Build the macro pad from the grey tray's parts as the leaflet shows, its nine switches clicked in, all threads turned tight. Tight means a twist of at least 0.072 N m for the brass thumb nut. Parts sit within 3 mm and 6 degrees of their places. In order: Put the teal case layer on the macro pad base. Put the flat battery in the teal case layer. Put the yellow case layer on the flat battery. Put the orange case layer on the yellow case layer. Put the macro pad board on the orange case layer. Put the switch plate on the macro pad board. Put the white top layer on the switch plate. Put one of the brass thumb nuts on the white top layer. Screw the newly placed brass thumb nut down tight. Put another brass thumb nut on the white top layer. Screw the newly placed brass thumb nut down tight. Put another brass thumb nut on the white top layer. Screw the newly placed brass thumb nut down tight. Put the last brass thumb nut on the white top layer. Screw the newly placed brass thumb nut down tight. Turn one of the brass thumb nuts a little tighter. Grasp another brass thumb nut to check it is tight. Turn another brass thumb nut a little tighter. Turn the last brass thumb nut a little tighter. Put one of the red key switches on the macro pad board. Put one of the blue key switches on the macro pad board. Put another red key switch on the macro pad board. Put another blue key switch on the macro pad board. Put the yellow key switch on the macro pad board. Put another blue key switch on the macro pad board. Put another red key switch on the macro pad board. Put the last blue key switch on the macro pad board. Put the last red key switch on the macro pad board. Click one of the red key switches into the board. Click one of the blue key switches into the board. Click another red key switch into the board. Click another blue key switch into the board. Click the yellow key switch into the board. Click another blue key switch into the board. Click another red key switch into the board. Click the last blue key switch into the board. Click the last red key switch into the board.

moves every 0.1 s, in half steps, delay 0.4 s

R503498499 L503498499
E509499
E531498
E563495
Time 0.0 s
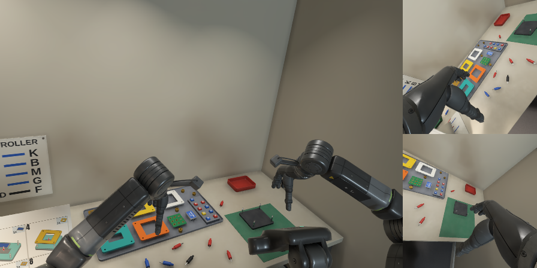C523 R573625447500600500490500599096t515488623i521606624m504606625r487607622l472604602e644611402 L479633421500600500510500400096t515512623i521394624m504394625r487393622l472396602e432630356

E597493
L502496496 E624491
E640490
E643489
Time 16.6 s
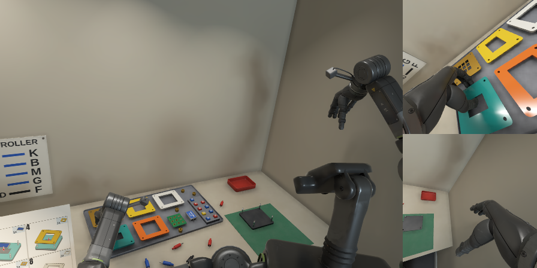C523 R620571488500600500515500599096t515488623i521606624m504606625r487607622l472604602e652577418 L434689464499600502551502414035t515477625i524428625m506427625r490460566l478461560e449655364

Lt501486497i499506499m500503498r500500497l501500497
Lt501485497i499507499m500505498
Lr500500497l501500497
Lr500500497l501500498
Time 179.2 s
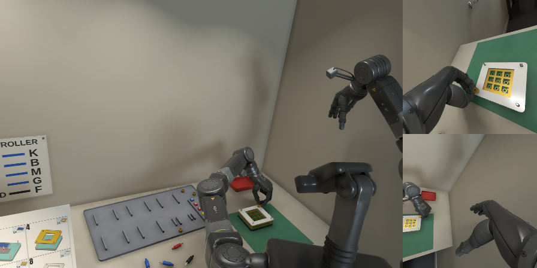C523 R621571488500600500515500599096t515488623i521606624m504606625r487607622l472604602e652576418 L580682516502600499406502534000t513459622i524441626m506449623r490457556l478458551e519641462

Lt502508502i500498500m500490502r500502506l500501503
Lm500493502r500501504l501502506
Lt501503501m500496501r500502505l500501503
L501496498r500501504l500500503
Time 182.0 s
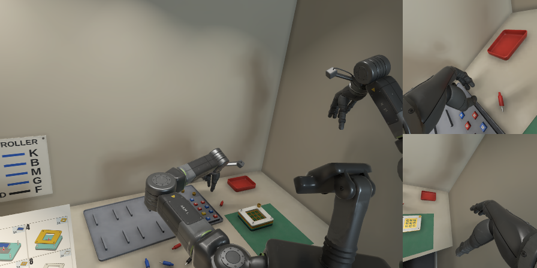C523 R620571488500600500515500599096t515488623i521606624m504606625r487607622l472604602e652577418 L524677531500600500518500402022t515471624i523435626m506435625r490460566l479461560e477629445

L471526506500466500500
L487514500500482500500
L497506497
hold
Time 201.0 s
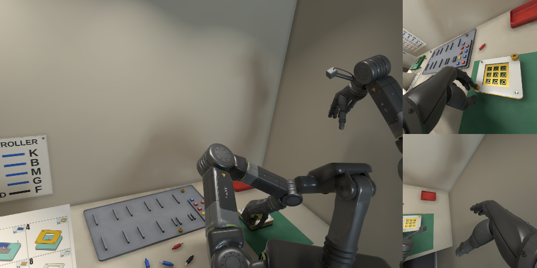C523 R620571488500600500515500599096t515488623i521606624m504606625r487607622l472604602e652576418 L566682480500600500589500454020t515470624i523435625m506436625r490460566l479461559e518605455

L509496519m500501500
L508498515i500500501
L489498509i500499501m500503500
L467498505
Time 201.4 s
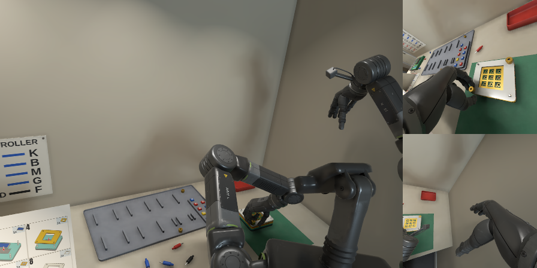C523 R620571488500600500515500599096t515488623i521606624m504606625r487607622l472604602e652576418 L568682484500600500589500455020t515470624i524435625m506435625r490460566l479461559e520606456

L468498496
L483498488e489490495
L493498483m500499500e495492496
L491498481t496496500
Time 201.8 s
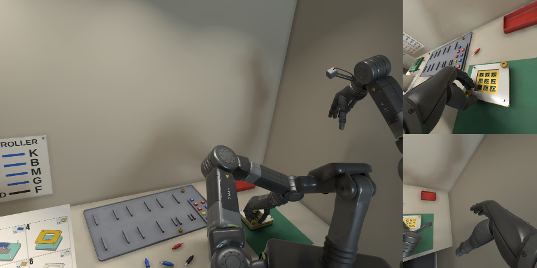C523 R621571488500600500515500599096t515488623i521606624m504606625r487607622l472604602e652576418 L569682487500600500589500454019t515470624i524437626m506435625r490460566l479461559e521607456

L486498483
L486498485t495494499
L501500477t496492498
L520500470t498492498
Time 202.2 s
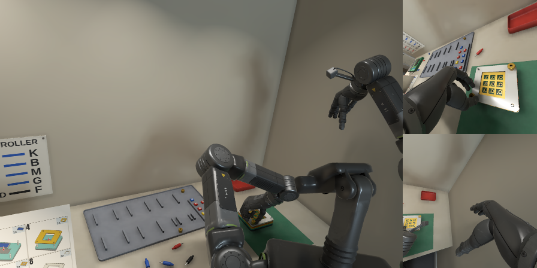C523 R621571488500600500515500599096t515488623i521606624m504606625r487607622l472604602e652576418 L565682486500600500589500454022t519473625i524437626m506437626r490460566l479461559e517605456

L522498482t500497499
L515498500t502502501
L511498512t502503501
L516498515i500501499
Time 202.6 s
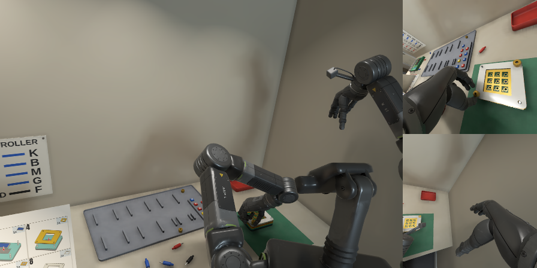C523 R620571488500600500515500599096t515488623i521606624m504606625r487607622l472604602e652576418 L564682483500600500589500454020t513471625i524437626m506436626r490460566l479461559e516605455

L515496519
L508496521i500503499
L507498519
L506498514m500502499
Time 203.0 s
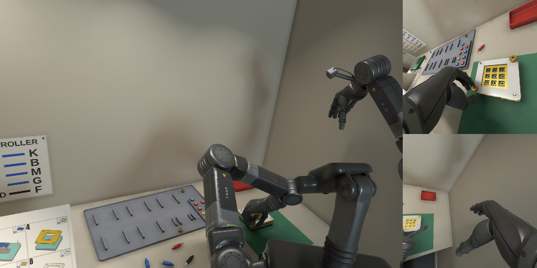C523 R620571488500600500515500599096t515488623i521606624m504606625r487607622l472604602e652576418 L567682482500600500589500455019t514469625i524435626m506436626r490460566l479461559e519606456

L489498509
L469498505i500499500m500503499
L468498496m500501500e475492494
L483498488
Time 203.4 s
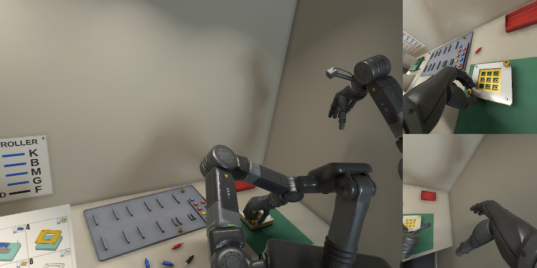C523 R620571488500600500515500599096t515488623i521606624m504606625r487607622l472604602e652576418 L569682486500600500589500455020t515470625i524437625m506434626r490460566l479461559e521607456

L493498483
L491500481t497496498
L486498483t496495498
L486498485t496494498
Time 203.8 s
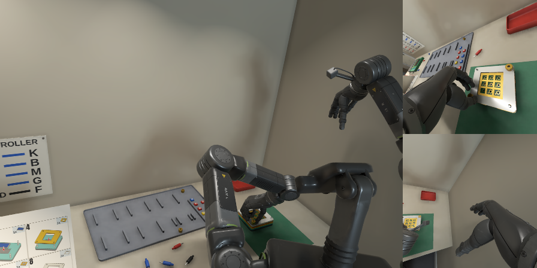C523 R621571488500600500515500599096t515488623i521606624m504606625r487607622l472604602e652576418 L566682487500600500589500454022t516473625i524436625m506437625r490460566l479461559e518606456

L501498477t496492498
L518498470
L522498482t500497500
L515498500t502501501
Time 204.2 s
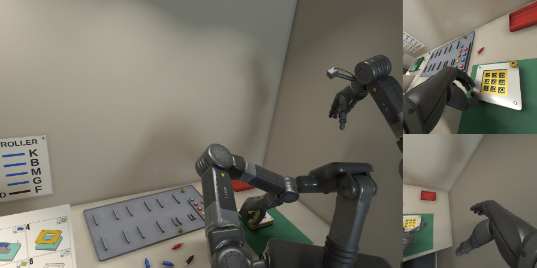C523 R621571488500600500515500599096t515488623i521606624m504606625r487607622l472604602e652576418 L565682484500600500589500454024t517475625i524436625m506437625r490460566l479461559e516605455

L513498512t502503501
L516496515i500502500
L513496519
L508498521
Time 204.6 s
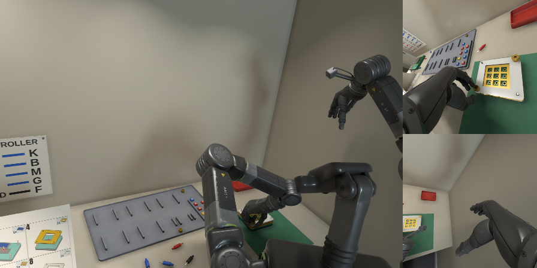C523 R620571488500600500515500599096t515488623i521606624m504606625r487607622l472604602e652576418 L566682480500600500589500454016t513467623i524436625m506437625r490460566l479461559e518605455

L507498519i499503499
L508498515i499500500
L489498509
L469498505i500499500m500502499
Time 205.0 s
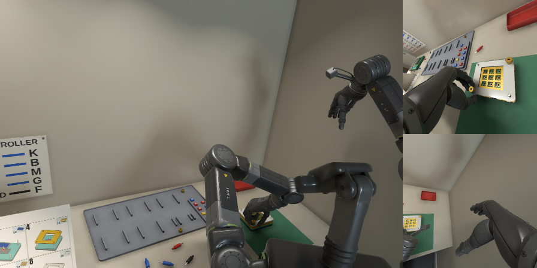C523 R620571488500600500515500599096t515488623i521606624m504606625r487607622l472604602e652576418 L568682484500600500589500455020t515470624i524435626m506436626r490460566l479461559e520606456

L468498496
L485498489
L495498488
Lt496497499
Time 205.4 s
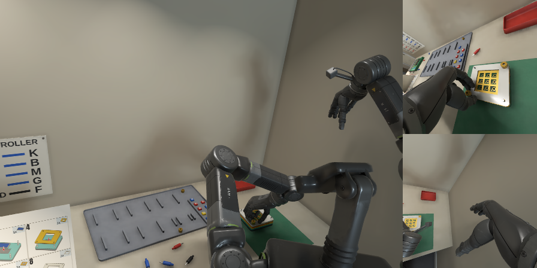C523 R621571488500600500515500599096t515488623i521606624m504606625r487607622l472604602e652576418 L569682487500600500589500454019t515470624i523437625m506436626r490460566l479461559e521607456

Lt496496499
Lt495495499
hold
L495498494t495494499e501496498
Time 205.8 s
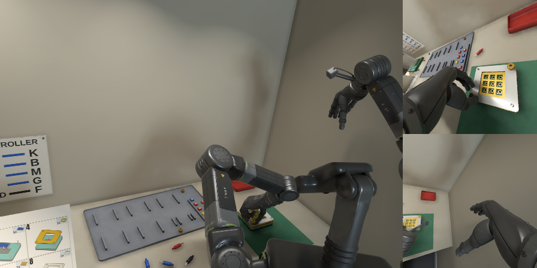C523 R621571488500600500515500599096t515488623i521606624m504606625r487607622l472604602e652576418 L565682486500600500589500454022t518473625i523436625m506437625r490460566l479461559e517607456

L491498487t495494499e497494497
L486500483t494493498e493492496
L481498486e487494496
L493498483t497491498
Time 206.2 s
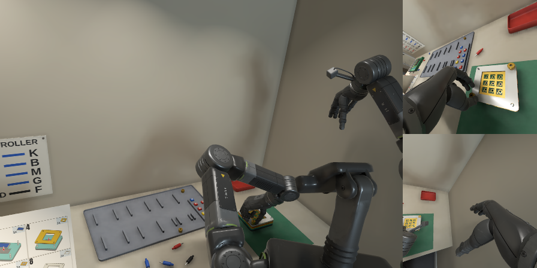C523 R621571488500600500515500599096t515488623i521606624m504606625r487607622l472604602e652576418 L565682486500600500589500454022t517473625i523436625m506437625r490460566l479461559e517606456

L513498473
L525500474t502497500
L517500493t503503501
L512498510t503505501
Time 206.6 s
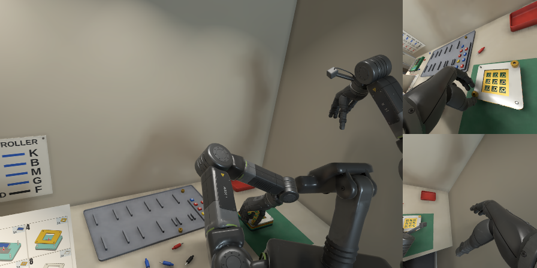C523 R621571488500600500515500599096t515488623i521606624m504606625r487607622l472604602e652576418 L564682484500600500589500454021t511472624i523436625m506437625r490460566l479461559e516605455

L515498513
L516498515t501502500
L511498520t501501500i500503500
L506496521
